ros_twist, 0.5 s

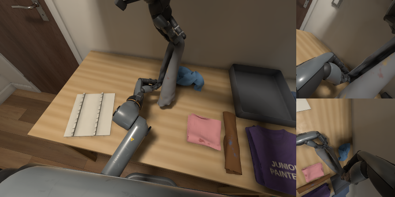R 531 -22 326, -43 -69 -58, 77 5 -64, 0, tips 16 40 124, 24 51 125, 6 50 126, -13 48 121. L 523 25 122, 56 -79 -26, -81 -58 1, 0, tips 16 -39 125, 24 -51 125, 6 -52 125, -13 -48 121. Base. Head 8 55. Camera 122 10 579, 57 8 -82, 14 -99 0

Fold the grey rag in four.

right_twist: {linear: {x: 0.000, y: -0.008, z: -0.006}, angular: {x: 0.07, y: -0.07, z: -0.02}}
right_gripper: {position: 0.000}
right_thumb: {thumb_x: 0.000, thumb_y: 0.000, thumb_z: 0.000}
right_index: {index_x: 0.000, index_y: 0.000, index_z: 0.000}
right_middle: {middle_x: 0.000, middle_y: 0.000, middle_z: 0.000}
right_ring: {ring_x: 0.000, ring_y: 0.000, ring_z: 0.000}
left_twist: {linear: {x: 0.004, y: 0.011, z: 0.010}, angular: {x: 0.11, y: 0.01, z: -0.05}}
left_gripper: {position: 0.000}
left_thumb: {thumb_x: 0.000, thumb_y: 0.000, thumb_z: 0.000}
left_index: {index_x: 0.000, index_y: 0.000, index_z: 0.000}
left_middle: {middle_x: 0.000, middle_y: 0.000, middle_z: 0.000}
left_ring: {ring_x: 0.000, ring_y: 0.000, ring_z: 0.000}
cmd_vel: {linear: {x: 0.000, y: 0.000}, angular: {z: 0.000}}
head: {pan: 0.00, tilt: 0.00}
